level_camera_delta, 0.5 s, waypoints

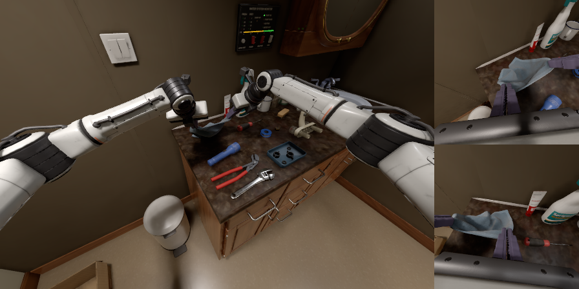R 60 351 593, -39 77 50, 84 7 54, 4. L -95 350 513, 1 78 62, 99 -8 9, 5. Base. Head 0 42. Camera 1303, 0 67 74, 100 0 0

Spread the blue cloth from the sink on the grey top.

R496454509507498507499 L494454509508498499502 B500500500
